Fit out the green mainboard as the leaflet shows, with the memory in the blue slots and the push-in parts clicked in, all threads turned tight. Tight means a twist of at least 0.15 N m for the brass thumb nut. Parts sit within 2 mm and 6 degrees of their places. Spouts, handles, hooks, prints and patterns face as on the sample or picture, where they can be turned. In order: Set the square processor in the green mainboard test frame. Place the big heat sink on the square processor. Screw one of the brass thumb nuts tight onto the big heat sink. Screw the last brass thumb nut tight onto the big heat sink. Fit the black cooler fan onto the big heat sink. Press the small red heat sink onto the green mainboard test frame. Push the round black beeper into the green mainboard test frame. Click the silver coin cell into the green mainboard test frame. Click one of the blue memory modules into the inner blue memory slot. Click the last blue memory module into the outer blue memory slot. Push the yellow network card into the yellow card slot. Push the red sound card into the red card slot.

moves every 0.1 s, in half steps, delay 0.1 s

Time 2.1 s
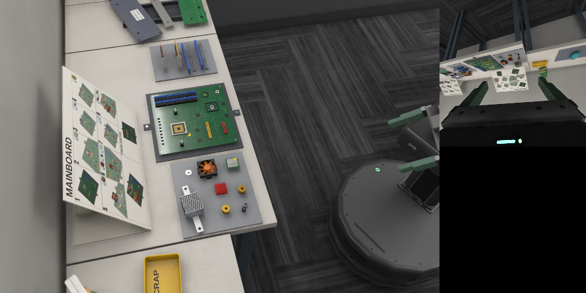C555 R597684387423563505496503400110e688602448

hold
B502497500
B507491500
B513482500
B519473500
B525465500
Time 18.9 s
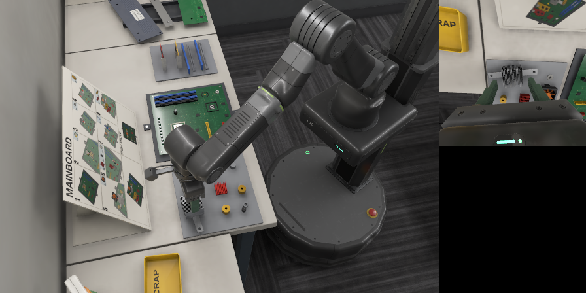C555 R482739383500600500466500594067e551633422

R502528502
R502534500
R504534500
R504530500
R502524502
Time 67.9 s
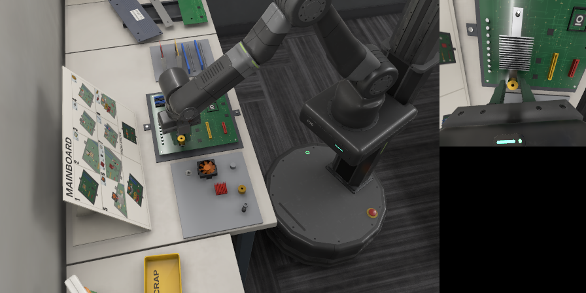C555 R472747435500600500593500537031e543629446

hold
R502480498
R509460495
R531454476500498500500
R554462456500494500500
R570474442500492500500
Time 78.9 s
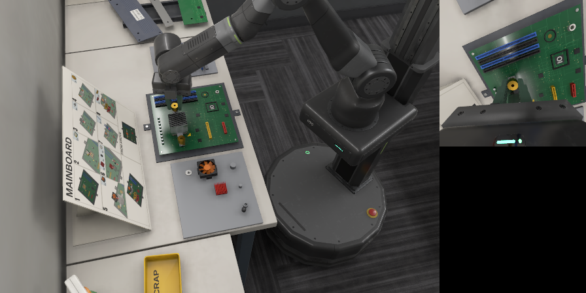C555 R465746467500600500599500485022e537630461

R502500498500602500500
R502500498500600500500
R502500498500594500500
R502500498500558500500
R502500498500520500500
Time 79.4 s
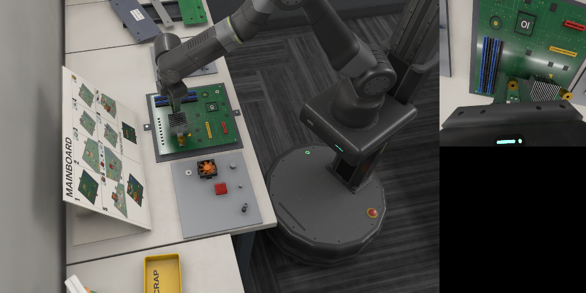C555 R465746467500600500545500411022e537630461

hold
hold
R502500498500498500510
R502500498500498500508
hold
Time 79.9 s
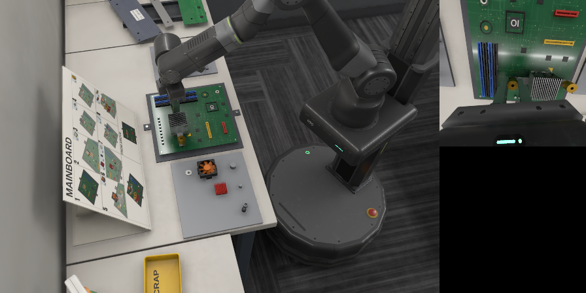C555 R465746467500600500537500407023e537630461

hold
R502498500500492502500
R502498500500454502500
R502498500500414500500
R502498500500396500500
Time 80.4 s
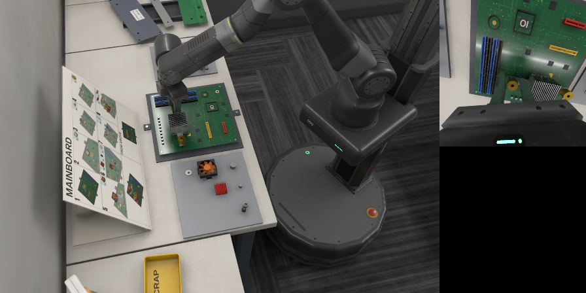C555 R465746466500600500559500419030e537630461

R504498500500392500500
R504498500500392500500
R502498500500392500500
R502498498500392500500
R502498498500392500500
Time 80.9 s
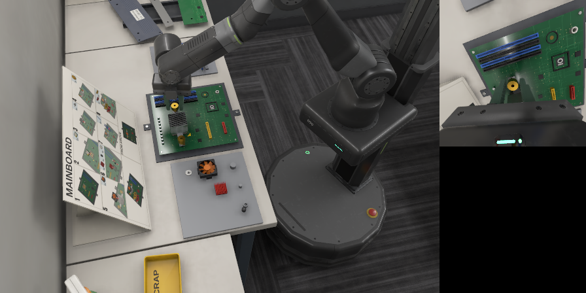C555 R465746466500600500598500519030e537630461

R502496500500392500500
R502498500500392500500
R502498500500392500500
R502498498500392500500
R504498500500392500500
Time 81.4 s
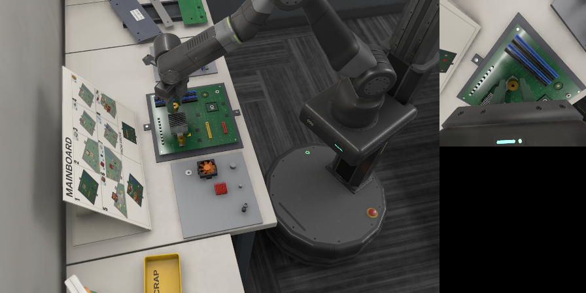C555 R465746466500600500543500590030e537630461

R504498500500392500500
R502498500500392502500
R502498498500392502500
R502498498500392500500
R502498500500392500500
